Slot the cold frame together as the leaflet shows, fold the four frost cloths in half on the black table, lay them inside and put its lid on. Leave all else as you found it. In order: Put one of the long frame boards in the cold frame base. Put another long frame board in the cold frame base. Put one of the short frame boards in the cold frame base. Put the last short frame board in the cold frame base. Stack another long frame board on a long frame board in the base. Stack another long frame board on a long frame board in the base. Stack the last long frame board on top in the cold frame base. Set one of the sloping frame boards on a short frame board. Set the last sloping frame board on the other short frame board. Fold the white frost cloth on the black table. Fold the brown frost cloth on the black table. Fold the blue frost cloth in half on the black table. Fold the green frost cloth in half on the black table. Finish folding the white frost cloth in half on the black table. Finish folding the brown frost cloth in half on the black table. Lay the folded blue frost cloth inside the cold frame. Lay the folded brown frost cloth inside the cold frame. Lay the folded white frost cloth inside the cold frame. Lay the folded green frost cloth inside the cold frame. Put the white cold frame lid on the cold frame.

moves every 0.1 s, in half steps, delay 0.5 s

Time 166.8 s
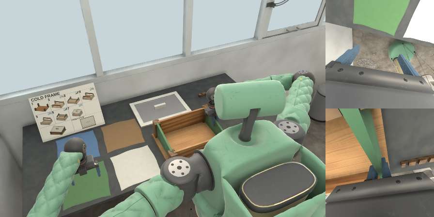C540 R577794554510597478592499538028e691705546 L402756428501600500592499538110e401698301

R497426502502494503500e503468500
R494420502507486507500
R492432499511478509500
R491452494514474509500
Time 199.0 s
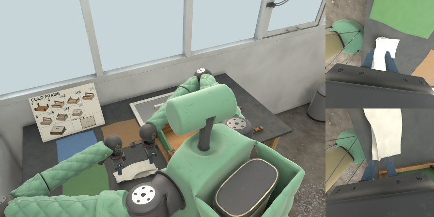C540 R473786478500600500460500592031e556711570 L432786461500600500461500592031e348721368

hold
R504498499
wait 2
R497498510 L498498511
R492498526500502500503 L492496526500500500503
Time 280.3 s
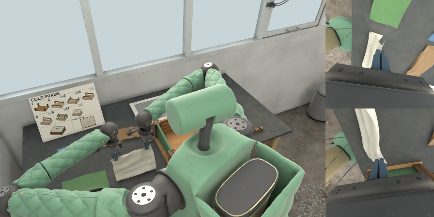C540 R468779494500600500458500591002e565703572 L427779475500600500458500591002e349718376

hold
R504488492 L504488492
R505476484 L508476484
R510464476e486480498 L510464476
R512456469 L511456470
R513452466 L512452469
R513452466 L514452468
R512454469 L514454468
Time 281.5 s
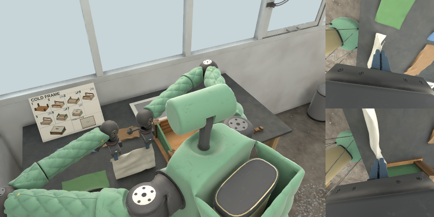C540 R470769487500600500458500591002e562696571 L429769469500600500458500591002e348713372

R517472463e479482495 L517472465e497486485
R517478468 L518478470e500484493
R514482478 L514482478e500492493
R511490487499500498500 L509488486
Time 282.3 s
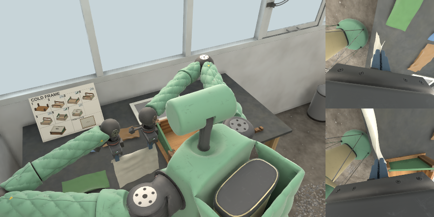C540 R476756474500600500458500591002e555688570 L435756455500600500458500591002e347706366

hold
hold
R504496499 L504498499
hold
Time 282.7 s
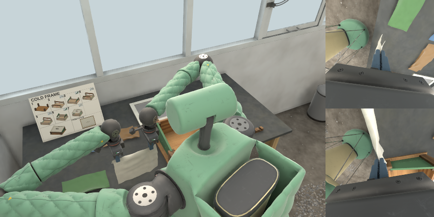C540 R476755473500600500458501591002e554688570 L435755454501600500458500591002e347706366

hold
hold
hold
hold
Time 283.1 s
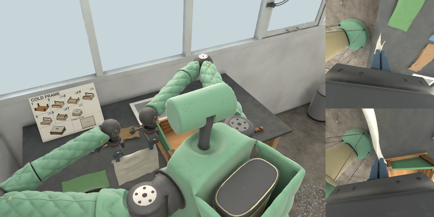C540 R476755473500600500458501591002e554688570 L435755454501600500458500591002e347706366

hold
hold
hold
hold
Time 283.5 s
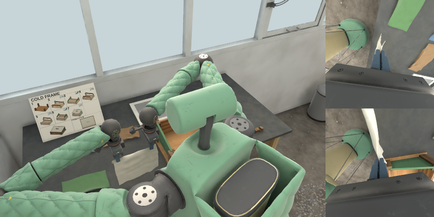C540 R477755473500600500458501591002e555688570 L435755454501600500458500591002e347706366

hold
hold
hold
hold
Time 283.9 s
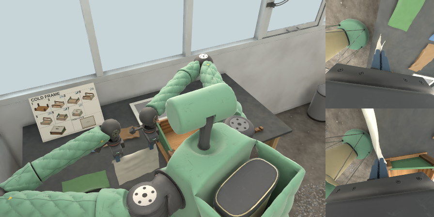C540 R477755473500600500458501591002e555688570 L435755454501600500458500591002e347706366

hold
hold
hold
hold
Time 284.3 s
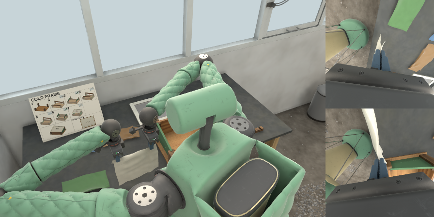C540 R477755473500600500458501591002e555688570 L435755454501600500458500591002e347706366

hold
hold
R500508503 L499508506
R495520511 L497518512
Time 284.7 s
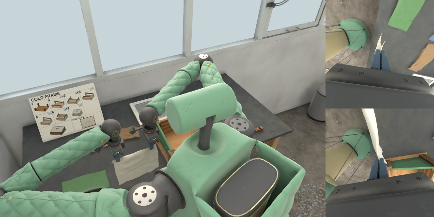C540 R477755473500600500458501591002e555688570 L435755454501600500458500591002e347706366

R493530517 L494528519
R492534520 L494532522501500502500
R492536523501500502500 L492536523
R490536527 L489536525
R488532531504500502500 L488532528504500502500
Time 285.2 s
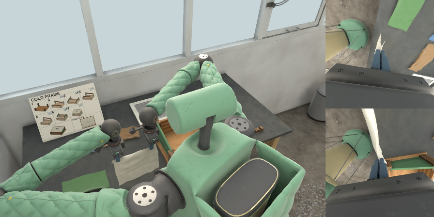C540 R476756474500600500458501591002e555689570 L435757455501600500458500591002e347707366

R486530532504500502500 L486530532
R485530533505500504500 L486530535505500504500
R486530535505500504500e508512501 L484530536505500504500
R486528535507500503500 L484528536507500503500
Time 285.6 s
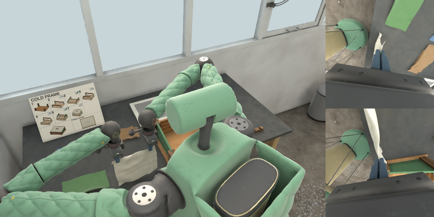C540 R474764478500600500458500591002e558695571 L433764460500600500458500591002e347712368

R484528536507500503500 L486528535507500503500e503512515
R483528535505500504500 L486528535507500503500
R485528533505500504500 L485528533505500504500
R485530533507500503500 L485530533505500504500
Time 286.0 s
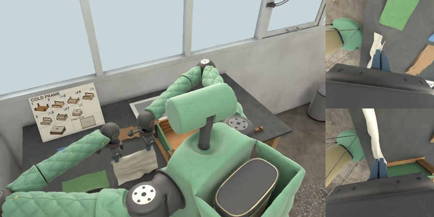C540 R471771486499600502458497591002e560698571 L430771467498600503458497591002e348715371

R486530532507500503500 L486528532507500503500
R485530533508500504500 L485528533508500504500
R487528529508500504500 L485528531508500504500
R487528529508500504500 L488528531508500504500
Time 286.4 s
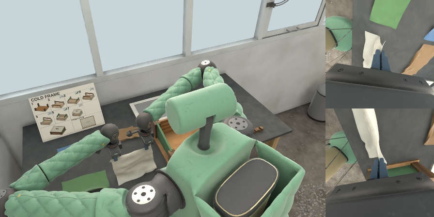C540 R468777492497600506458493590002e561699571 L427776474497600506458493590002e349717373

R485528531508500504500 L487528529510500503500
R485528531508500504500e494508499 L485528531510500503500
R487528529508500504500 L485530531508500504500
R487528529508500504500 L487530529508500504500
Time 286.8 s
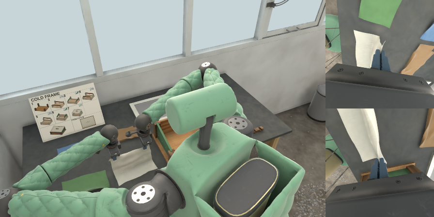C540 R464784500495599511458488590002e562703571 L423784482495599511458488590002e350721376

R487528529508500504500 L487528529509500506500
R487526529509500506500 L488524528509500506500
R487524527509500506500 L488522528508500504500
R489522525508500504500 L489522525510500503500
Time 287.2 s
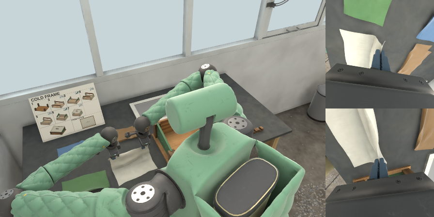C540 R461791507493598516458482589002e562705571 L420790488493598517458482589002e351725378

R490520524508500504500 L489520523510500503500
R489518523508500504500 L489518523508500504500
R491516521510500503500 L489516523508500504500e505508514
R491514519508500504500 L492514520508500504500
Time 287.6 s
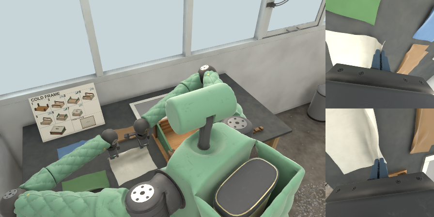C540 R458797513490597522459476588002e562708571 L417797495489597522459476588002e352729380

R493512517507500503500 L493512517507500503500
R497506510504500502500 L497506510504500502500
hold
hold
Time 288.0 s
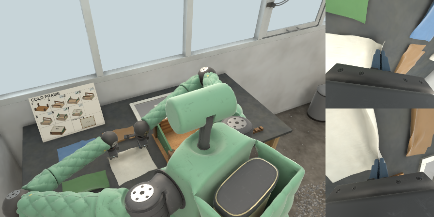C540 R455802519487595527460470586002e561710571 L414801500487595527460470586002e353731381

hold
hold
hold
R500498500 L499498498
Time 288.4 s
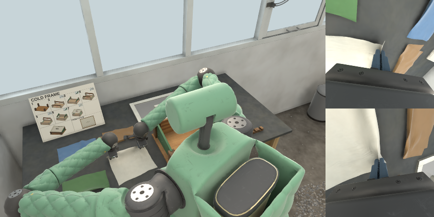C540 R454804522486594531460466585002e561711571 L413804503486594531460466585002e353732382

R499498498
R499498498 L499498498
hold
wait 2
R504504492 L505502494
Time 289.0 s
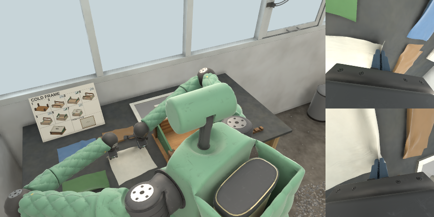C540 R454804522485594531460466585002e561711571 L413804503485594531460466585002e353732381

R506508488500500500512 L506508488500500500512
hold
L502500496
hold
R502498499500500500506 L502498499500500500506
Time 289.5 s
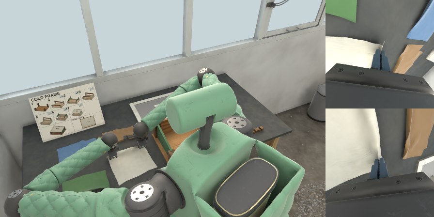C540 R454804522485594531460466585002e561711571 L413804503486594531460466585002e353732381

L502496499
R500494497500500500506 L502494499500500500506
R504486492e493490500 L503486493
R508478487500500500509 L506476488500500500508
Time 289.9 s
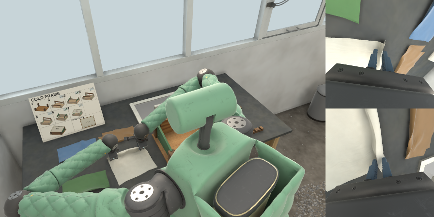C540 R454805521486594531460466585014e561712571 L413805502486594531460466585014e353733381

R509470481 L509468481
R509466479500500500506 L511466477500500500507
R511466475496500498500 L511468475496500498500
R514472475491500494503 L513474473489500495503
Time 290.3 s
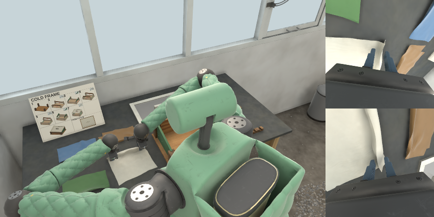C540 R454805520486594531460466585026e560711571 L413805501486594531460466585026e353732380

R512480476485500493500 L512480476485500493500
R511486477484500492500 L512486479484500492500
R512490479484500492500 L510488480484500492500
R510490480483500493504 L512490479483500493504
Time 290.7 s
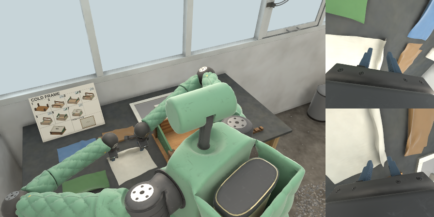C540 R456799517486594530460466585041e560709571 L415799498486594531460466585041e352730379

R511490477483500493500 L512488479483500493500
R511488477484500492503 L512488479483500493500
R511488477484500492500 L511488477484500492500
R510490480484500492500e501496502 L511490477484500492504
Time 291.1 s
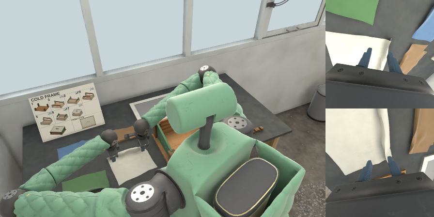C540 R458796512491598520458479588044e562707571 L417796493491598520459479588044e351727379

R508492484485500493500 L509490481487500492500
R505492486489500495500 L506492488489500495500
R504494492
hold
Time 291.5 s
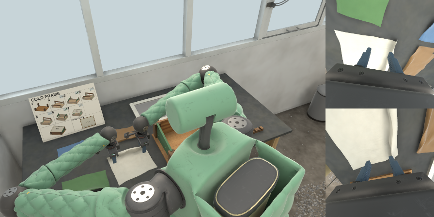C540 R460794507496600508458492590051e563707571 L419794489496600508458492590048e351726380

hold
hold
R500508503500498500500 L502508499500498500500
R499522508500496500500 L503522500500496500500e504510509
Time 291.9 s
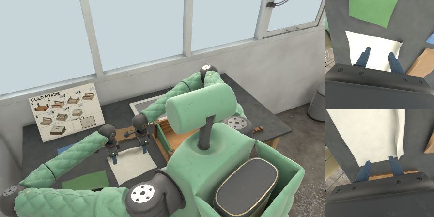C540 R462793505500600500458500591051e564707571 L420793486500600500458500591052e351725381

R498534514500494500500 L502536503500492500500
R497540517500492500500 L502542506500490500500
R496544515500492500500 L504544505500492500500
R497542510500494500500 L502540503
R500538503 L503536500
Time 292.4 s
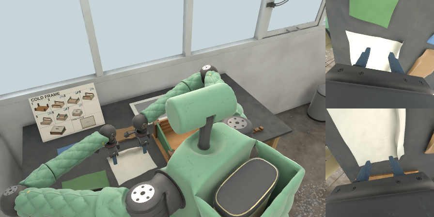C540 R461795506500600500456500590051e564708571 L421795486500600500456500590052e352726382

R500532500 L502532499
R502524499 L500524497
R502516499 L500516497
R500512497 L499512498
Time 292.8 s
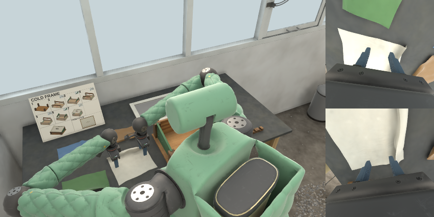C540 R461804509500600499452501588051e564712571 L421804488500600499452501588052e353731383

R500510497 L502510499
R502506499
L502504499500498500500
hold
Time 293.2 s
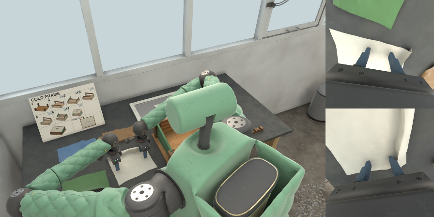C540 R461810509500600499452501587051e564716570 L421810488500600500452500588052e354733383

hold
R502504499500500500490 L502502499500500500490
L502502499500500500490
L502502499500500500490
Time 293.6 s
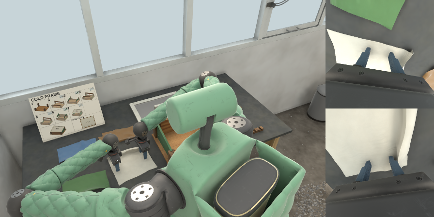C540 R460811509500600500452500588051e564716570 L421811488500600500451500587052e354734383

R502504499500500500495 L502502499502500499494
hold
hold
hold
hold
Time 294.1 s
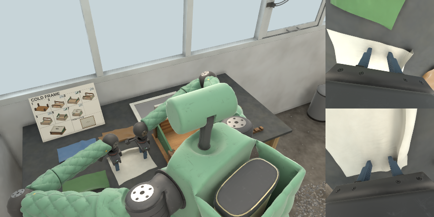C540 R460811509500600500452500588043e564716570 L421811488500600500452500587044e354734383

L502504499500500500500
hold
R502498499 L502498499
hold
